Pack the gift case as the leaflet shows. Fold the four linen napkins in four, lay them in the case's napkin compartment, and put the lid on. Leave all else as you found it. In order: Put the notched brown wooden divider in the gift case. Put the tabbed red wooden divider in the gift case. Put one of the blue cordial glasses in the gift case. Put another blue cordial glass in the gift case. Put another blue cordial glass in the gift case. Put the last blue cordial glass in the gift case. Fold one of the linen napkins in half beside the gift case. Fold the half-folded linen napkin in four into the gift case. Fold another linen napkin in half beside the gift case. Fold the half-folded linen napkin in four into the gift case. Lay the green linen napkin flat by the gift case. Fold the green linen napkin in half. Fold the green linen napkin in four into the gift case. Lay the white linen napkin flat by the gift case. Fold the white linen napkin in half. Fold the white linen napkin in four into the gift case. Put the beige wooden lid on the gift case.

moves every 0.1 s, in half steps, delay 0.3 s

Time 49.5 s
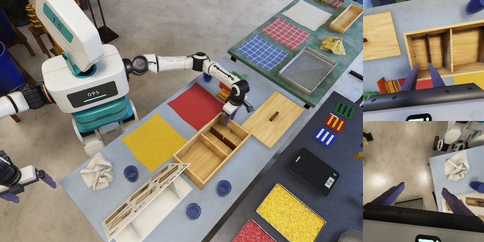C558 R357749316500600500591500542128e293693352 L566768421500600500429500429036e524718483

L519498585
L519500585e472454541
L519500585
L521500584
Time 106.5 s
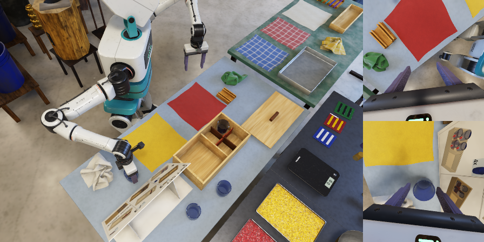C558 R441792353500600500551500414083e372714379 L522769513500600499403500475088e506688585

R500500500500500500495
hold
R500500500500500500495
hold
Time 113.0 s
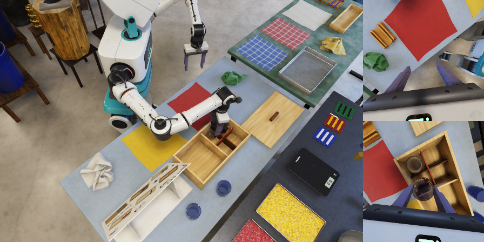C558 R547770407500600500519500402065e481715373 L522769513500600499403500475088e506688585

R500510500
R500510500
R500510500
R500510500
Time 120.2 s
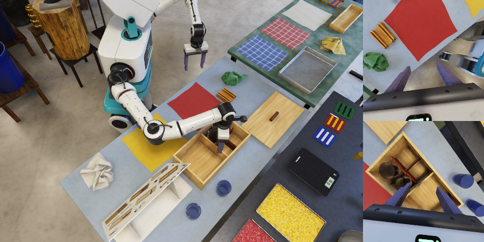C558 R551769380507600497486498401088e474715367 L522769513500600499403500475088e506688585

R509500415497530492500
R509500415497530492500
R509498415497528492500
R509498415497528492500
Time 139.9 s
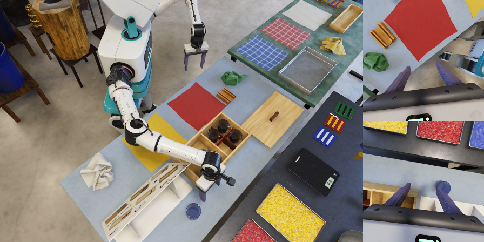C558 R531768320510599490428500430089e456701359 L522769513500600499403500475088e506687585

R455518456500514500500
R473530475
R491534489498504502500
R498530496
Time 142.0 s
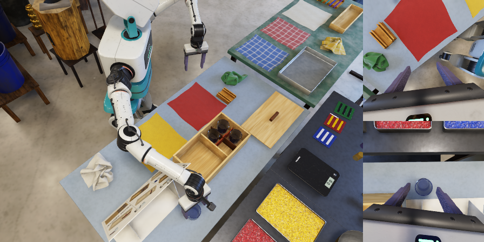C558 R518782307508599489419500441089e451707356 L522769513500600499403500475088e506687585

hold
hold
R500510498
R500518498
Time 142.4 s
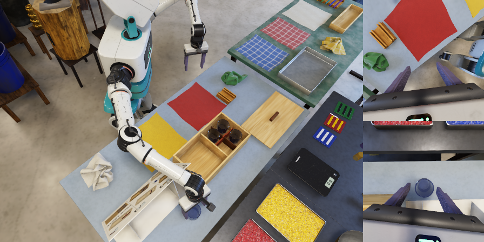C558 R518785308508599489419500441089e451707356 L522769513500600499403500475088e506687585

R500522500
R500522500
R500522500
R498522500
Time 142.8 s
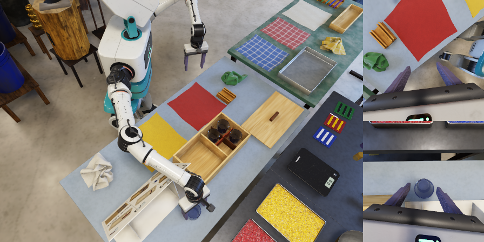C558 R518788307508599489419500441089e452708356 L522769513500600499403500475088e506687585

R500512500498500498500
R500504500
hold
hold
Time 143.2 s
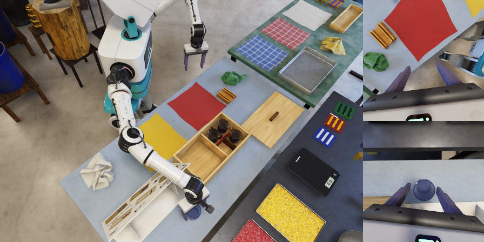C558 R518792307508599488419500441089e452710356 L523769513500600499403500475088e506687585

R500500500500500500495
hold
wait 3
R500500500500500500495
hold
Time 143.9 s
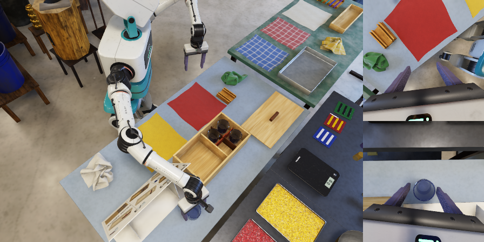C558 R518792307509599488419500441083e451710356 L522769513500600499403500475088e506687585

R500500500500500500495
hold
R500500500500500500495
hold
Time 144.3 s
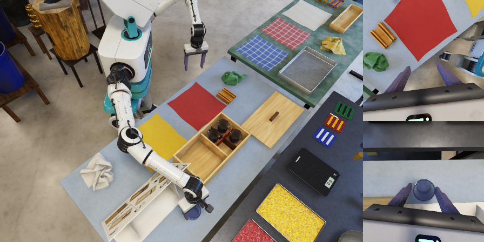C558 R518792307509599488419500441073e451710356 L522769513500600499403500475088e506687585

R500500500502500500495
hold
R500500500500500500495
hold
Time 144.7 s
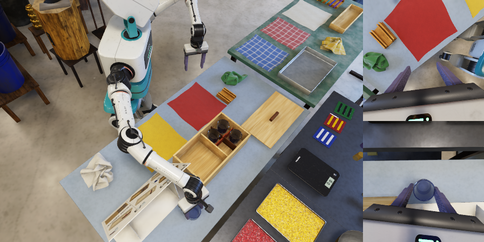C558 R518792307509599488419500441065e451710356 L522769513500600499403500475088e506687585

hold
hold
hold
R502484500
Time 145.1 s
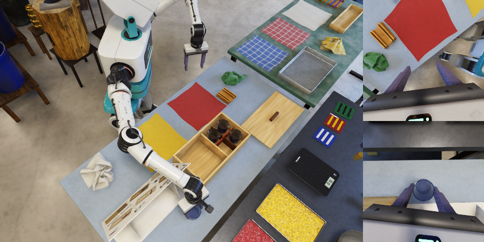C558 R518792307509599489419500441066e451710356 L522769513500600499403500475088e506687585

R502468500
R500450502
R500436502
R502424502
R502420502500500502500
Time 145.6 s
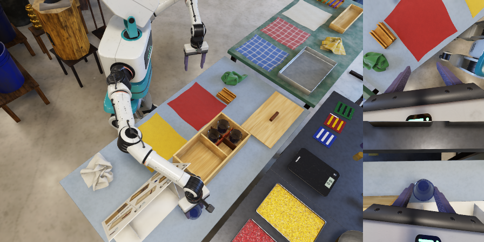C558 R518786307509599489419500441066e450708356 L523769513500600499403500475088e506687585

R504424504
R509430507
R516442518500504500500
R527458531500508500500
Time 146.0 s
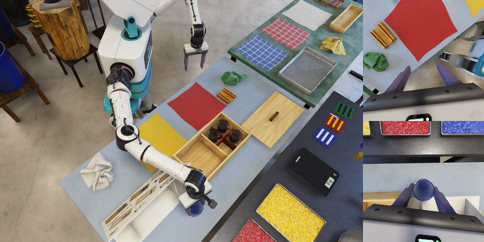C558 R519769308508599489419500441066e450704356 L522769513500600499403500475088e506687585

R541476544500510500500
R548490551500510500500e526480513
R552498557500512500500e532482515
R554498559500512500500
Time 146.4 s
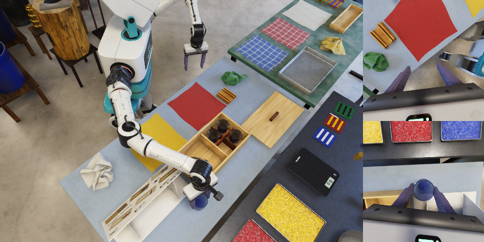C558 R524760314508599488416500446066e454700358 L522769513500600499403500475088e506687585

R555500561500512500500
R555498561500512500500
R555498561500512500500
R552498559502512498500
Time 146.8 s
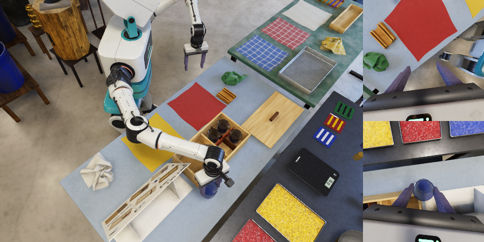C558 R536760327506599487412500453066e462697362 L523769513500600499403500475088e506687585

R549498561500514498500
R543498564500514500500
R535498571500518500500
R530498573500522500500
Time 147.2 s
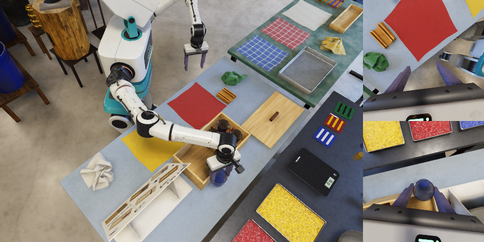C558 R547760340505599487407500463066e471696367 L523769513500600499403500475088e506687585

R524498576500524500500
R520500576502524500500
R520498578502524500500
R520498578500526500500e527484531
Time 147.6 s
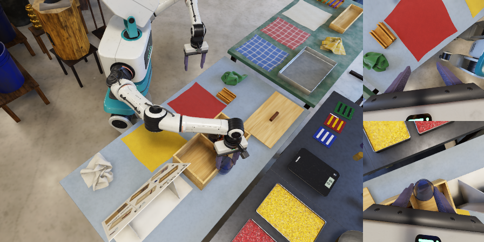C558 R554760356503599486403500477066e477694372 L522769513500600499403500475088e506687585

R520498578500526500500
R520498578500524500500
R518498579500524500500
R518500575500524500500
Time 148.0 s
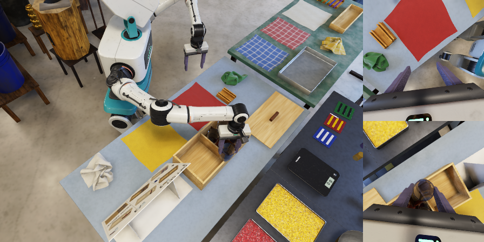C558 R558760373500599486400500497066e483692379 L522769513500600499403500475088e506687585

R514510557502518500500
R510522537502512500500
R506528517
R503526506
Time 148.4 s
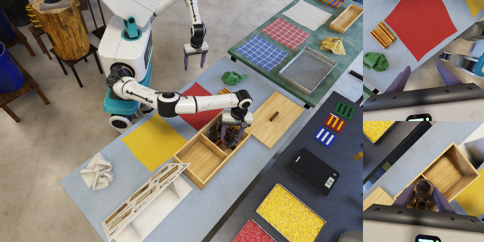C558 R562761388498599486401500513066e489691386 L523769513500600499403500475088e506687585

R498516500
hold
hold
hold
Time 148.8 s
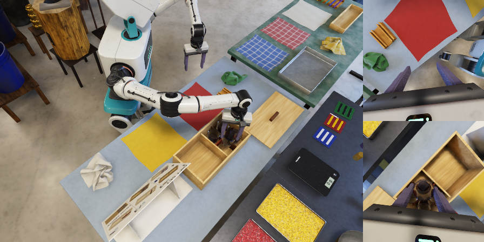C558 R563766391498599487401500515066e490693387 L523769513500600499403500475088e506687585

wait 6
R500502500
R500504500
R500506500498502500500
R500508500
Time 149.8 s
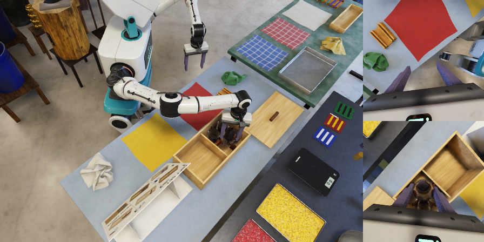C558 R563766391498599487401500515066e490693386 L522769513500600499403500475088e506687585

R500510500500500500500
R500510500
R500510500
R500510500
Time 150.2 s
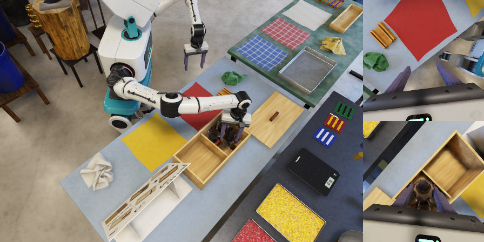C558 R563768391498599486401500516066e491694387 L523769513500600499403500475088e506687585

R498510500
R498510500
R500510500
R500510500
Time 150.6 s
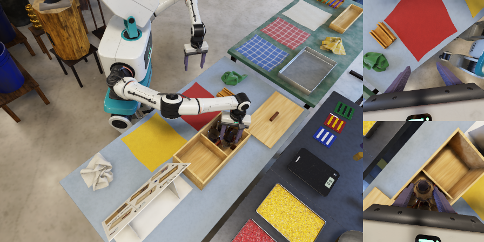C558 R563771391498599486401500516066e491695386 L523769513500600499403500475088e506687585

R500510500
R500510500
R500510500
R500510500
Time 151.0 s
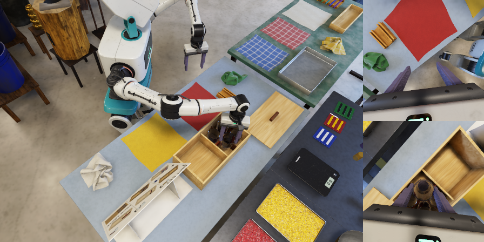C558 R563773391498599486401500516066e491696386 L523769513500600499403500475088e506687585

R500510500
R500510500
R500510500
R500510500
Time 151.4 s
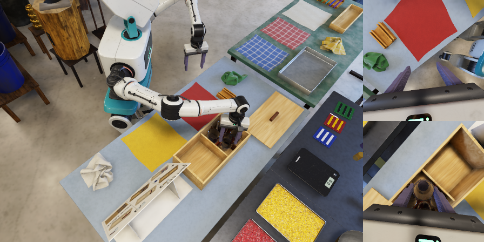C558 R563776391498599486401500516066e491698386 L523769513500600499403500475088e506687585

R500510500
R500510500
R500510500
R500510502
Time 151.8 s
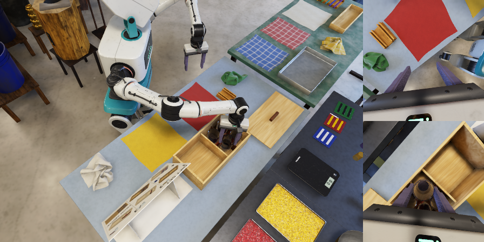C558 R563778390498599486401500516066e492699386 L523769513500600499403500475088e506687585

R500510502
R500510500
R500510500
R500510500
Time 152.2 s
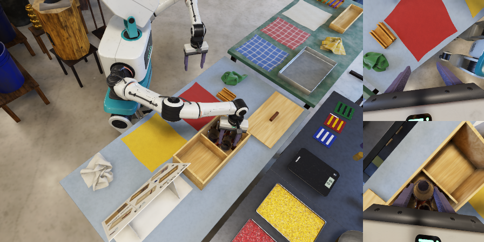C558 R563781391498599486401500516066e492700386 L523769513500600499403500475088e506687585

R498510500
R498510500
R500510500
R500510500
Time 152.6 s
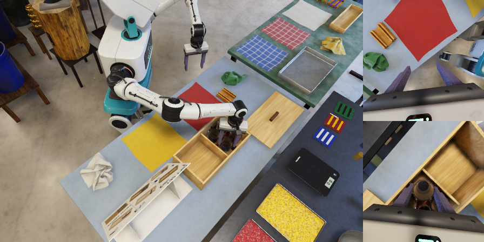C558 R563783391498599486401500516066e492701386 L523769513500600499403500475088e506687585

R500510500
R500510500
R500510500
R500510500
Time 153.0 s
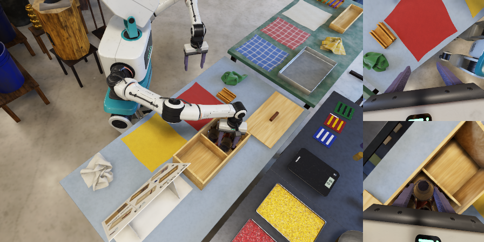C558 R563786391498599486401500516066e492702386 L523769513500600499403500475088e506687585

R500510500
R500510500
R500508502
R500504502
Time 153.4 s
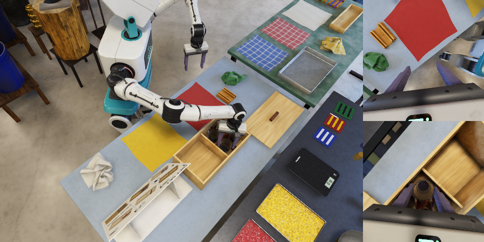C558 R563788390498599486401500516066e493704386 L523769513500600499403500475088e506687585

hold
R500500500
hold
hold
R500500500500500500510
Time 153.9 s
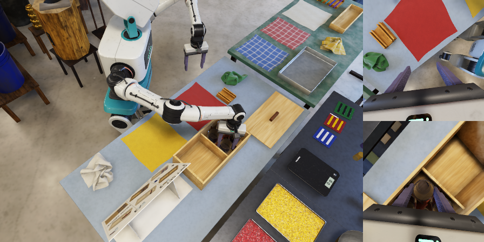C558 R563790391498599486401500516066e493704386 L522769513500600499403500475088e506687585

R500500500500500500509
hold
hold
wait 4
R500490500
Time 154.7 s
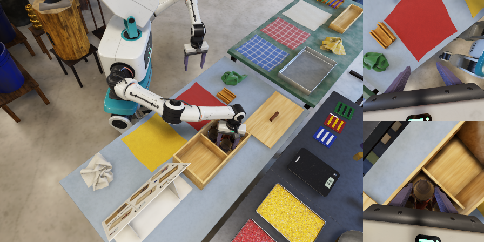C558 R563790391498599486401500516075e493704386 L522769513500600499403500475088e506687585

R500476500
R500460500
R500450500
R500450500
R500456500
R500468500
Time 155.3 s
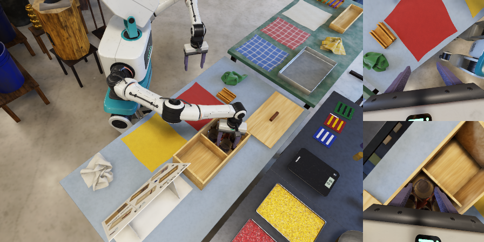C558 R563784391498599486401500516075e492701386 L522769513500600499403500475088e506687585

R500478500
R500488500
hold
hold
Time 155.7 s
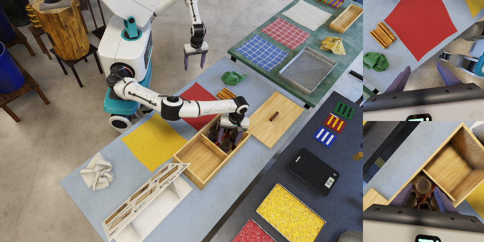C558 R563775391498599486401500516075e491698386 L522769513500600499403500475088e506687585

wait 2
L502500504500498500500
L507498509500496498500
L512494517500494498500
L514492523500490496500
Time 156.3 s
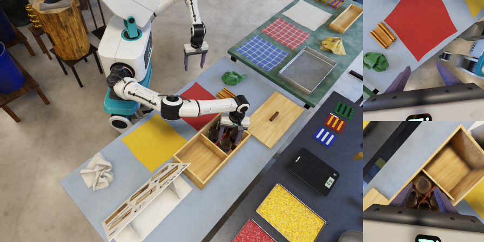C558 R563774391498599486401500516075e491697386 L523769513500600499403500474088e506687586

L517490530500486496500e480482520
L520488538500484496500e476480523
L524486542499482494500e473482529
L525484548499480492500e467484534
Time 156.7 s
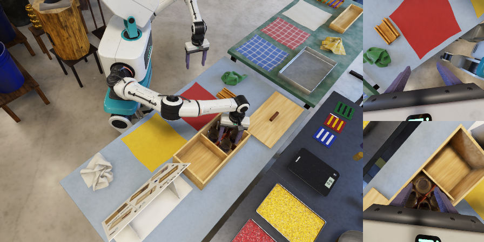C558 R563774391498599486401500516075e491697386 L526767518502600499406502467088e503686589

L526482554497478492500e462484536
L526480558495474492500e456486541
L525478562493472493500e452488543
L521478562493470493500e448492546
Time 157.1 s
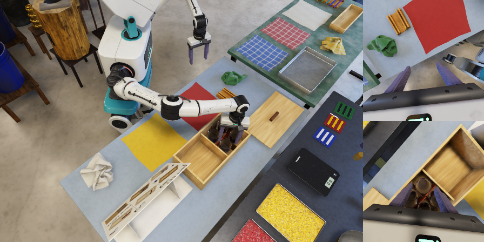C558 R563774391498599486401500516075e491697386 L531764528508600498412506453088e496682597

L519480562489468493500e442496546
L514480561487468493500e440504546
L512480559483468492500e436512547
L508484554479468492500e434522547
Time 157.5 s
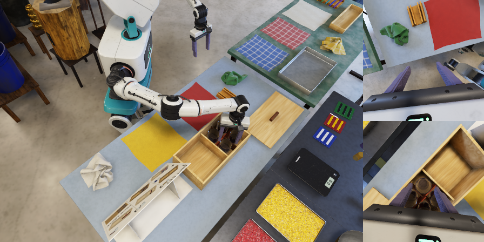C558 R563774391498599486401500516075e491697386 L536759542514599494425506434088e484681607

L505488546477468494500e436530545
L502492536474468497500e440538540
L500494524470470497500e442548538
L499496510465472496500e445560534
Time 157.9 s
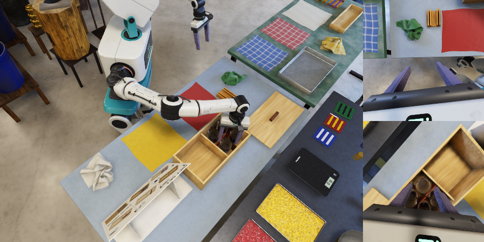C558 R563774391498599486401500516075e491697386 L538755554522596483443498418088e469686618

Re500494504 L500498496464476498500e455570531
L502498482462482498500e468580521
L505500469460486498500e473580515
L506500459462492498500
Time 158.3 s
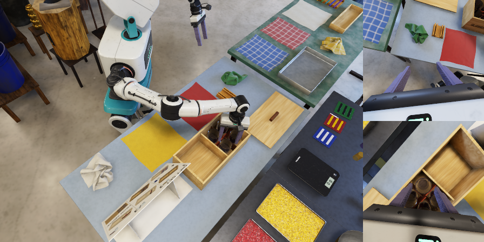C558 R563774391498599487401500516075e491697386 L538754556530588464462477411088e457699625

L509500453466500498500e502588500
L513508452470508497500e517586490
L517508448475516495500e527580485
L516514442481522492500e540576476
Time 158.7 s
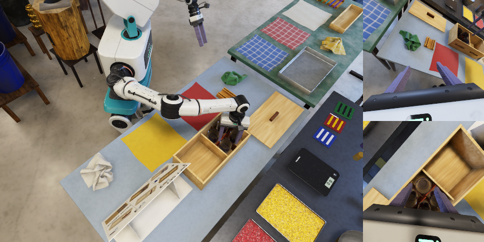C558 R563774391498599486401500516075e491697386 L539754548534574442466452419088e454718627

L515520436487528489500e551570469
L515522428493534487500e561560464
L512522420496540484500e570546459
L507520413498542482500e575534452
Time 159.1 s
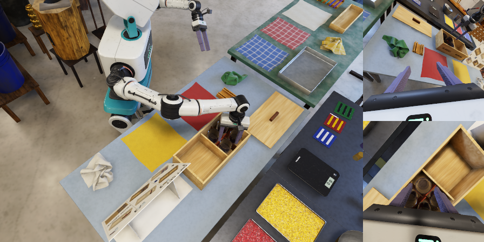C558 R563774391498599486401500516075e491696386 L542757535526563427451443434088e463735622

L500516407502544480500e577522448
L494514404504548479500e581510443
L488512405508550477500e580498441
L485512409511550475500e578486440
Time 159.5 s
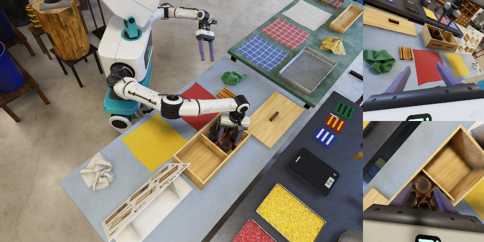C558 R563774391498599486401500516075e491696386 L544762516509559420426450455088e479743612

L483512417513548474500e574474438
L482512425515548474500e570464436
L481514436517548474500e564456437
L484514445519546472500e558448438
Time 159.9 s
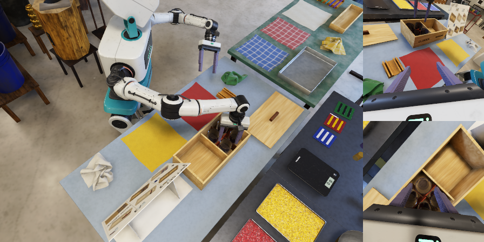C558 R563774391498599486401500516075e491696386 L541765496490565425407468484088e497741598

L490514459521544472500e550444439
L495512472523542473500e542438441
L500512484526540475500e534436444
L505510493526536475500e527436449
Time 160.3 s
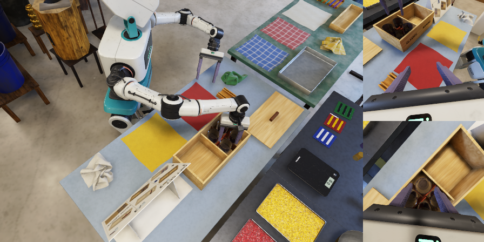C558 R563774391498599486401500516075e491697386 L538768484481579441402488516088e510730584

L510506503526534475500e520436456
L515502510524530477500e514438458
L520498516524526481500e508444463
L522496520522524482500e505444467
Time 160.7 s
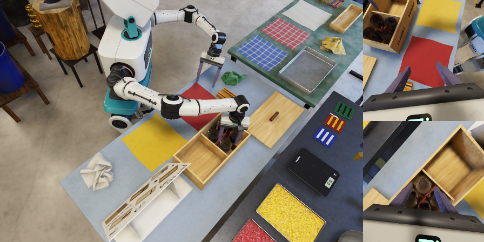C558 R563774391498599486401500516075e491697386 L539770482483591464410500543088e516716573

L523494524520522484500e501446472
L523490524519518486500e498454478
L521488524517514488500e498460478
L520488522517512490500e496464480
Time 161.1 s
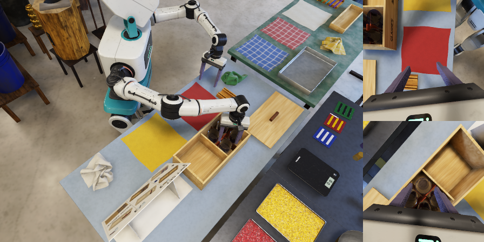C558 R563774391498599486401500516075e491696386 L544769486490598482419503559088e517704566

L518488520513510491500e496470484
L516490514511508493500e497478486
L513492513510506495500e497482488
L509494509506504495500e497486494
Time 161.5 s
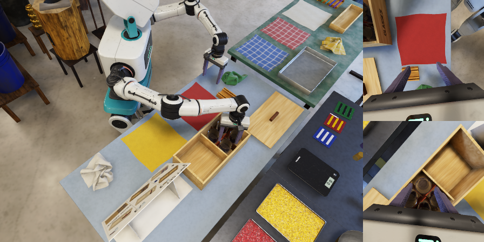C558 R563774391498599486401500516075e491697386 L548767491497600495426501567088e516696562

hold
hold
L500500502502500500500
hold
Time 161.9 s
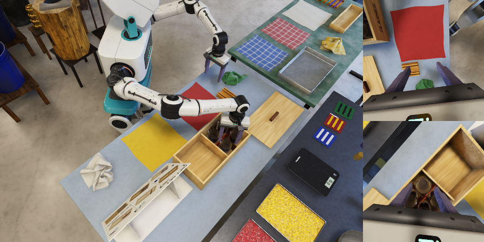C558 R563774391498599486401500516075e491696386 L550765493500600499428500569088e516693560

L500500500
hold
hold
hold
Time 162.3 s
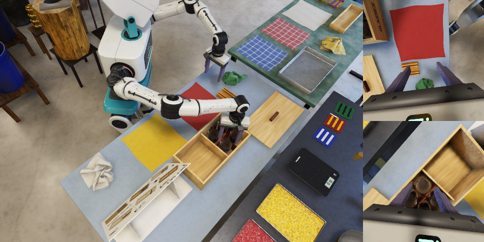C558 R563774391498599486401500516075e491697386 L550765493500600500428500569088e516693560

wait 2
R495500507500492500495 L500504498500500500495
R489500513500484500500 L498508498
R486498518502478500500 L498510498
R482498522502474502495 L498512496498502500500
R477498527502470502500 L497516494498502500495
R475500531502466502495 L498516496
